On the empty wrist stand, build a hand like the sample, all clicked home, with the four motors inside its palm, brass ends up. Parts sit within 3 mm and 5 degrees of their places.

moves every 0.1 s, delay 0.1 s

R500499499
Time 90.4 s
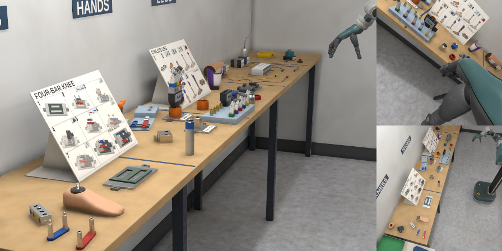C515 R666594879500600500406500533096t515488623i521606624m504606625r487607622l472604602e753596885

hold
Ri501500500r500489501l500498501
Ri502500500m501500500r500458494l502476507
R501500498m502500500r502436467l506446496
Rm502500500r503448447l507438468
Ri501500500r502476456l504462454
R500499499l502488462
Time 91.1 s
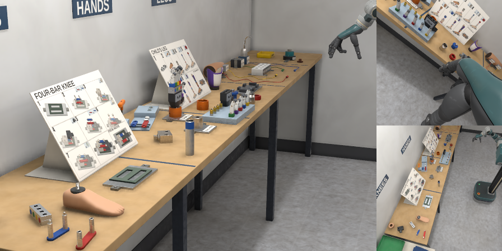C515 R666594879500600500406500533096t515488623i523606624m506606625r490540581l478542587e753596884

Rl500500484
Rr500501495l501500494
Rr500500498 B503500504
Rr500500498 B512500515
Rr500500498 B525500531
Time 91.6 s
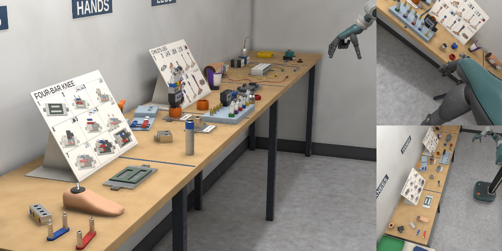C515 R665594878499600500405499532096t515488623i524605624m506606625r490540568l479539560e749596886

Rr500500498 B537500546
B545500557
B551501563
B553501566
B552501565
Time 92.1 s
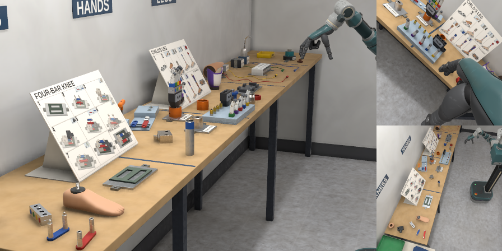C515 R624594871499600500401499514096t515488623i524605624m506606625r490540566l479539559e701596894

B548501561
B541501553
B532500541
B521500527
B509500511
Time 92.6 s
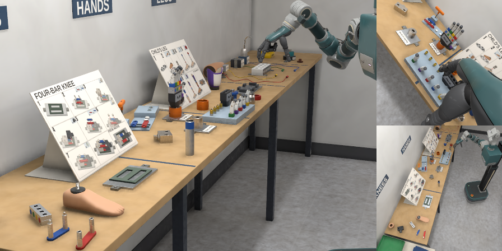C515 R583594855500600500400500494096t515488623i524605624m506606625r490540566l479539559e660597893

hold
hold
R490505506500501500500 B501500501
R476512514500503500500t500503501i500494501m500497500
R466518520500505500500t500508501i500489501m500492500
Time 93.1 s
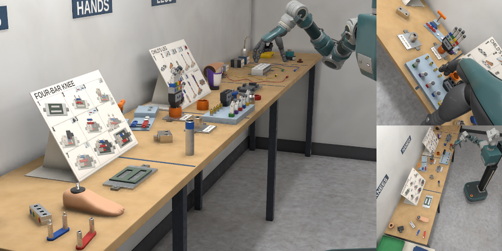C515 R581594855499600500400499493096t515488623i524605624m506606625r490540566l479539559e659596893

R464520523500506500500t500512501i500493501m500488500
R463521526500507500500t500506500i500495500m500489500
R462521527501508501500t500504500i500496500m500495500
R460521526501509501500t500506501m500497500
R460521525500509501500t501525500i499489500m500490499r500501498l500501498
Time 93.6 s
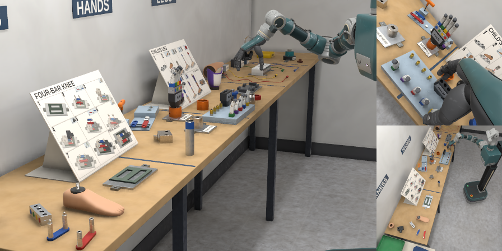C515 R559606869501600500400501506080t515498624i524593626m506593625r490540566l479539559e653589896

R460521526500509501500t500506500i500498500m500497500r500501500l500501500
R460521527500509501500t500495499i500502500m500502500l500500501
R459520526500509501500r500500501
R459521525501508501500
R460521524501508501500
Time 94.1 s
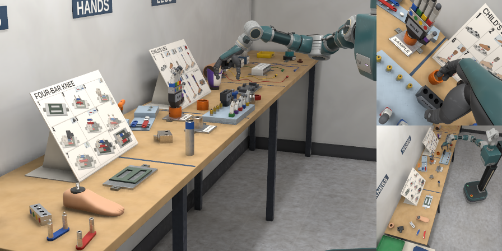C515 R537618884501600500403501522075t515502624i523592626m506592625r490540566l479539560e638592891

R461520524501507501500
R465517522501506501500
R469515519500504501500
R476512514500502501500
R482508511
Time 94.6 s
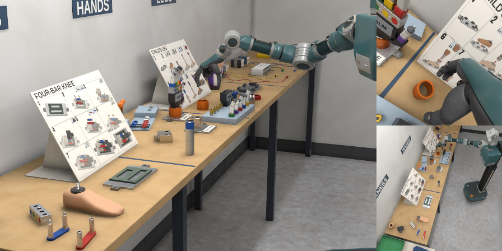C515 R520628896501600500405501532076t515501624i523592626m506593625r490540566l479539560e624596883

R490503505
hold
R501499499
hold
hold
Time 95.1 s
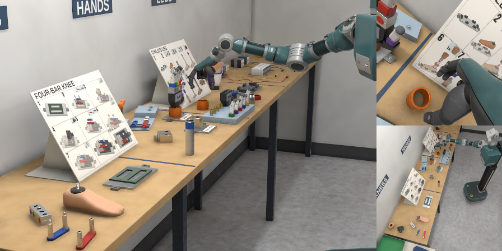C515 R515630899500600500405500532076t515501624i523592626m506593625r490540566l479539560e619596880

hold
hold
hold
R502498498
R502497498
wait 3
R501508498
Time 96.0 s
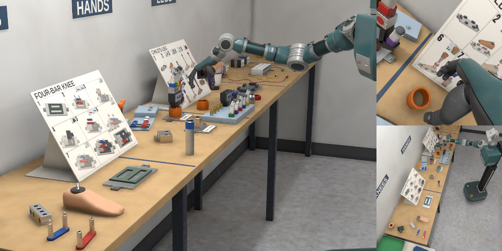C515 R515630899500600500405500533076t515501624i523592626m506593625r490540566l479539560e619596880

R501518497
R502525496
R502526496500501501500
R501524496
R501521498
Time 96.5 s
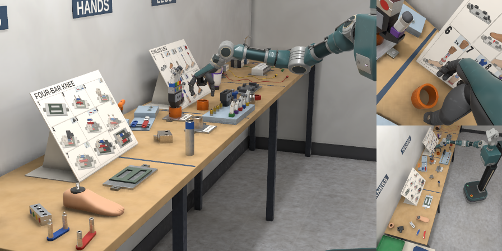C515 R515640898500600500406500533076t515501624i523592626m506593625r490540566l479539560e620600878

R501516499
R502512499
R502506499
hold
R501499499
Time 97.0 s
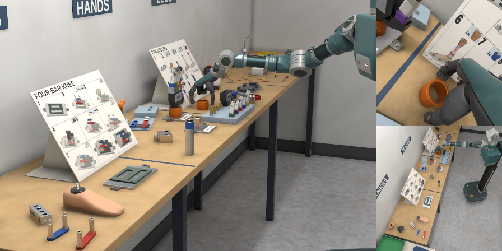C515 R515648898500600500406500533076t515501624i523592626m506593625r490540566l479539560e620603877

hold
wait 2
R501499499500499499500t500504500i500498500m500497500
Rt500510500i500493500m500491500
Rt500513500i500489500m500488500
R501499499t500512500i500489500m500488500
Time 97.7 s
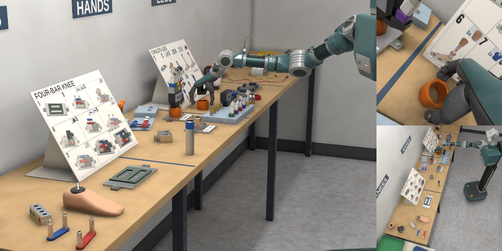C515 R515648898500600500405500532061t515509624i523586626m506585625r490540566l479539560e620602876

Rt500504500i500490500m500495500
Rt500503500i500496500m500495500
Rt500499500i500500499m500499500
Rt500507499i500498499m500497499r500500499l500500499
Rt501514498i500494499m500495498r500500497l501500497
Rt501517497i499492499m500493498
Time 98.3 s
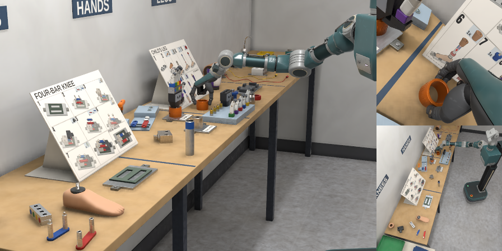C515 R515648898501600500405501532049t515515624i524579625m506578625r490540565l479539559e619602876

Rt501516498r500500497l501501497
Rt501517497i499490499m500490498r500500497l501501497
Rt501517498
Rr500500497l500500498
Rr500500497l500500498
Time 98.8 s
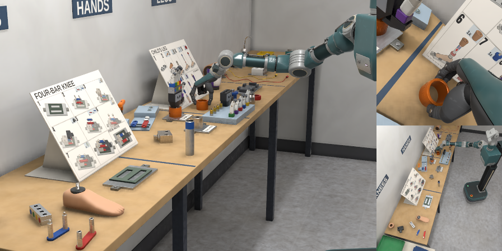C515 R515648898500600500405500532047t515515624i524577625m506578625r490540561l479540555e619602876

R501498499
R501494499m500492499r500501497l500501498
R501487499
R501474498
R501462495
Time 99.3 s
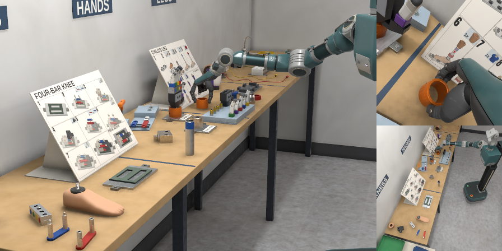C515 R514643898501600500405501533047t515515624i524577625m506578625r490541557l479541552e619601877

R501453490r500501499l500501499
R500449484
R499452474
R498458465r499501499
R497468457
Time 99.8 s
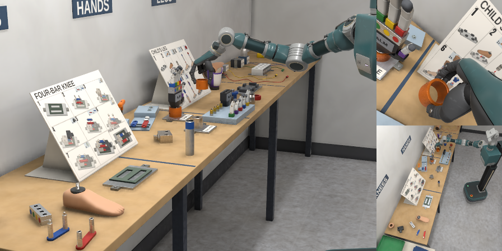C515 R514621889500600500405500533047t515515624i524577625m506578625r490542556l478542551e617596879

R497476452501500500500
R497484448
R497490446500500500500
R496495446e484504483
R496498446
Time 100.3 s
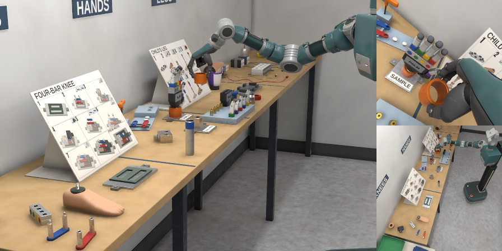C515 R511612860500600501406500533047t515515624i524577625m506578625r490542556l478542551e608597871

R497499445
R497501445
R497503446
R497506447
R497512448
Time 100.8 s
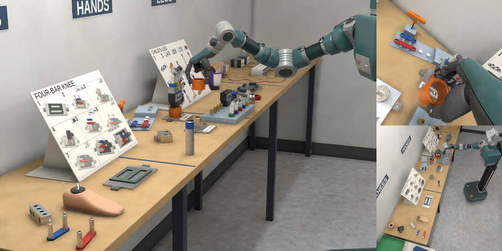C515 R509613831500600500406500533047t515515624i524577625m506578625r490542556l478542551e599600857

R497517452
R498524462
R499528473
R500527484
R501523492
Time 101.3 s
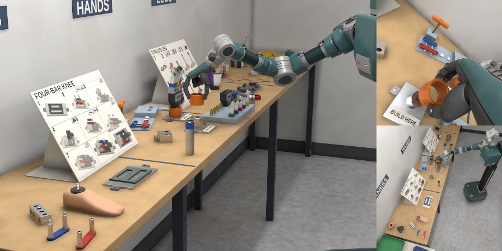C515 R507626814501600501406500533047t515515624i524577625m506578625r490542556l478542551e597606846

R501512497500500501500
hold
R501499499
hold
hold
R502503501499500500500e501498503
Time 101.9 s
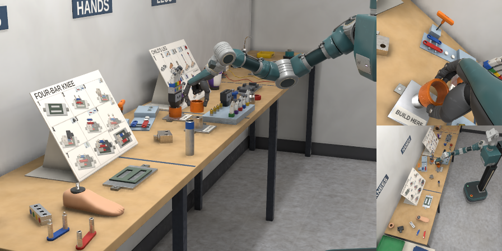C515 R507630813500600501406500533047t515515624i524577625m506578625r490542556l478542551e598608846

R503508503499500499500
R503510503
R502509500499500499500
R501505499
hold
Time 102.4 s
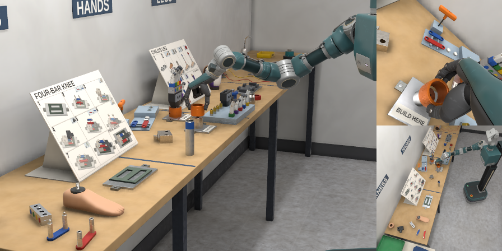C515 R507634814501600499406502533047t515515624i524577625m506578625r490542556l478542551e600609847

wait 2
R501501499
R501503499
R501505499501500500500
R501505499
R501504499
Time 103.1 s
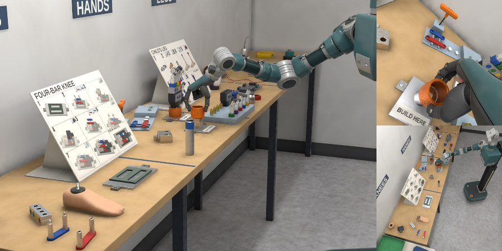C515 R507636814502600499406502533047t515515624i524577625m506578625r490542556l478542551e600609847

R501504499
R501504499
R501504499
R501504499
R501505500
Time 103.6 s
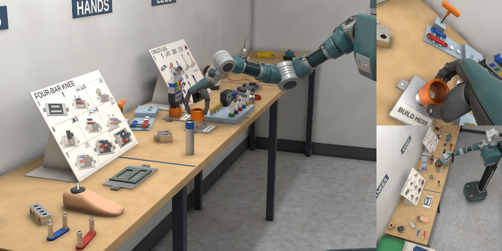C515 R507639814501600499406502533047t515515624i524577625m506578625r490542556l478542551e601610847

R501505500
R501505499
R501504499
R501504499
R501504500
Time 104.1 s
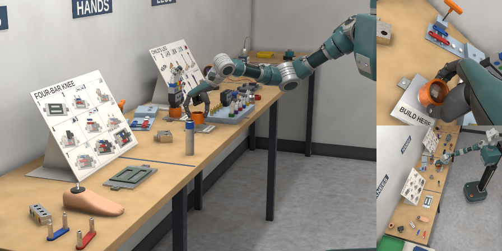C515 R507642814502600499406502533047t515515624i524577625m506577625r490542556l478542551e601611846

R502504499
R501504499
R501504499
R501505499
R501505499
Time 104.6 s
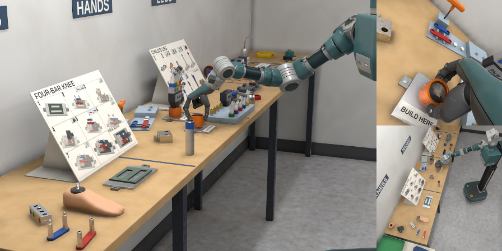C515 R507645814502600499406502533047t515515624i524577625m506577625r490542556l478542551e602612846

R501505500
R501504500
hold
hold
R501502499t500509499i499496500m500496499
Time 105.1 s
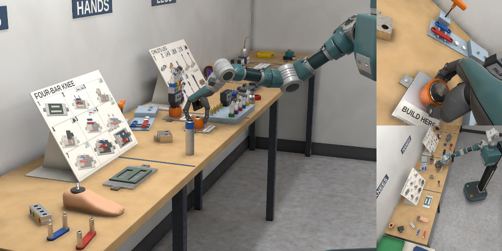C515 R507647814501600500406501533048t515515624i524577625m506577625r490542556l478542551e602613846

R501503499t501500500i500500501m500499500
Rt500499500i500501500m500501500
R502501499t500499500i500502500m500502500
R502494499t500498500i500502499m500502500
R502488499t500498500i500503500m500503500
R501482500t500493500i500508500m500508500r500500503l500499503
